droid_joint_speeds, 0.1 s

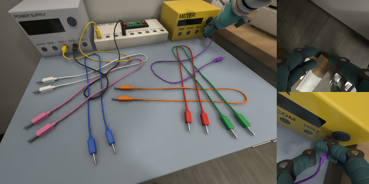R joints 75 75 -100 101 -152 44 -36, 555 -403 40, 66 -18 -73, 31 -82 49, 0, tips 0 -7 144, 12 -5 141, -12 12 147. L joints 111 88 -104 107 -92 83 -19, 448 424 240, 14 31 -94, 53 -82 -19, 18, tips 0 18 146, 12 -18 147, -12 -17 147. Torso joints 487. Base. Head -15 52. Camera 179 -19 237, 59 -15 -79, -25 -97 0

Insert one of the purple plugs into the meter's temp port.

[-0.01, -0.04, 0.02, 0.04, -0.11, 0.19, 0.03, 1.00, 0.000, 0.000, 0.000, 0.000, 0.000, 0.000, 0.000, 0.000, 0.000, 0.00, 0.00, 0.00, 0.00, 0.00, 0.00, 0.00, 0.86, 0.000, 0.000, 0.000, 0.000, 0.000, 0.000, 0.000, 0.000, 0.000, 0.000, 0.000, 0.000, 0.00, 0.00, 0.00]
